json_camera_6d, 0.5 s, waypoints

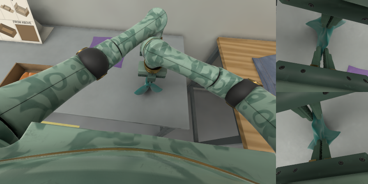R 59 -59 568, 2 32 95, 100 9 -5, 3. L 64 -126 601, -2 66 75, -99 -9 6, 9. Base. Head 7 63. Camera 1399, 0 -45 -89
{"right": {"position": [0.059, -0.059, 0.568], "rotation": [0.096, -0.943, 0.319, 0.995, 0.085, -0.046], "gripper": 0.003}, "left": {"position": [0.064, -0.126, 0.601], "rotation": [-0.111, 0.743, -0.660, -0.994, -0.094, 0.061], "gripper": 0.009}, "base": [0.000, 0.000, 0.000], "head": [0.120, 1.099]}

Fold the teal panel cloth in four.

{"right": {"position": [0.055, -0.014, 0.581], "rotation": [0.096, -0.943, 0.320, 0.995, 0.086, -0.045], "gripper": 0.001}, "left": {"position": [0.060, -0.082, 0.615], "rotation": [-0.110, 0.741, -0.662, -0.994, -0.093, 0.062], "gripper": 0.006}, "base": [0.000, 0.000, 0.000], "head": [0.120, 1.099]}
